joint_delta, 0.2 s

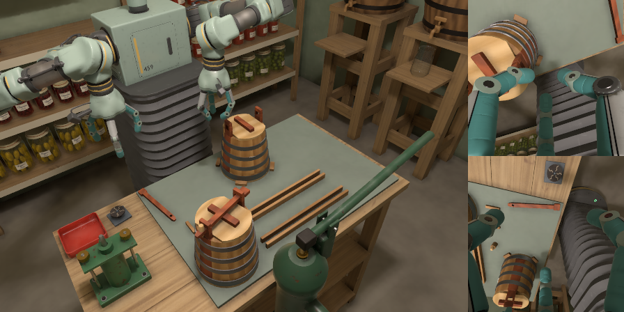R joints 102 61 -79 124 -121 131 38, 380 -288 289, 0 0 -100, -94 34 0, 109, tips 0 -63 147, 54 31 147, -55 31 147. L joints 110 16 -96 104 -101 97 -27, 433 -2 270, 0 -8 -100, 11 -99 8, 33, tips 0 24 147, 21 -12 147, -21 -12 146. Torso joints 377. Base. Camera 1180 -493 856, -61 45 -65, 62 78 -4

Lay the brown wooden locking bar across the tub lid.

R500499500500500500501501t500500500i500500500m500500500 L500501500499500500499501i500500500m500500500 B498447527
